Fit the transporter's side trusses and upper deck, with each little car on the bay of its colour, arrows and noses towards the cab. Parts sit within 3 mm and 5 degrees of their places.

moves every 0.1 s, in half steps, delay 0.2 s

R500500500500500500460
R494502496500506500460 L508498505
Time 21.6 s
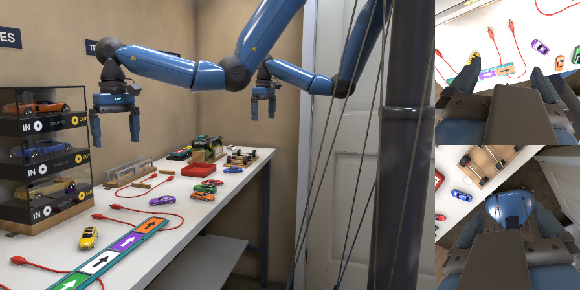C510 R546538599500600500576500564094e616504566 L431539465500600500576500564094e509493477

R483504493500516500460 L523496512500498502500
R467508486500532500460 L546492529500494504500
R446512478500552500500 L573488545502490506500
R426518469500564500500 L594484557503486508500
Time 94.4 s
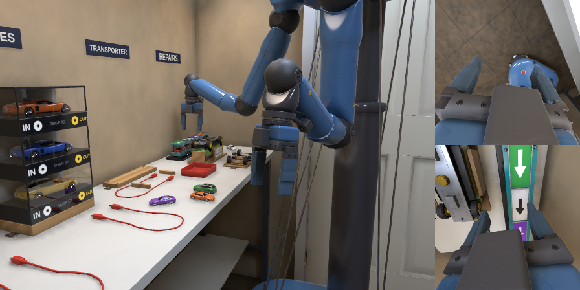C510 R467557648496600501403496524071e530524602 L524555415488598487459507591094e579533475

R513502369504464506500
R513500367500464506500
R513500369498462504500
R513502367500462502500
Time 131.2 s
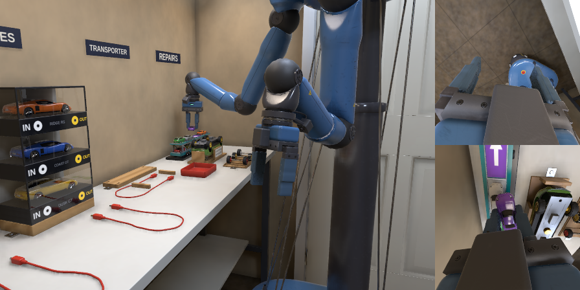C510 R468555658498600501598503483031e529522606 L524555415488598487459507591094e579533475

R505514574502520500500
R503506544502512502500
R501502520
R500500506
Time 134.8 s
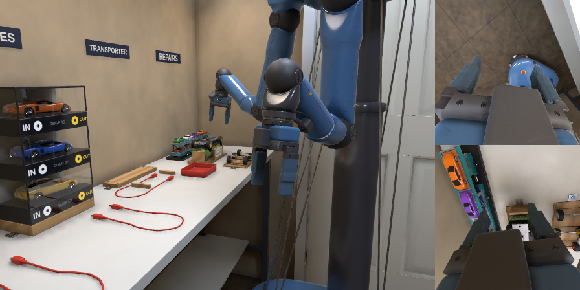C510 R501549667489598516592516465080e548530600 L525555415488598487459507591094e579533475

hold
hold
hold
hold
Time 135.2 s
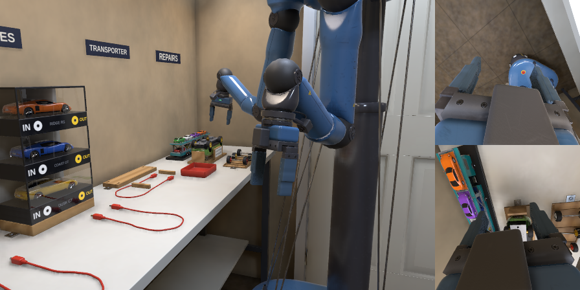C510 R501549667489598516592516465080e548530599 L524555415488598487459507591094e579533475

hold
hold
hold
hold
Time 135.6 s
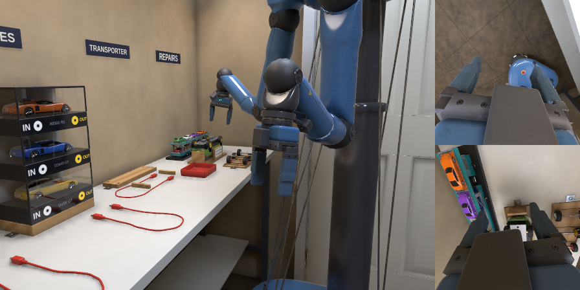C510 R501549667489598516592516465080e548530599 L524555415488598487459507591094e579533475

hold
hold
hold
hold
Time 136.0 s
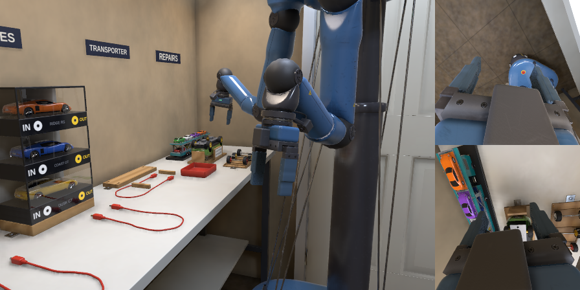C510 R501549667489598516592516465080e548530599 L525555415488598487459507591094e579533475

done
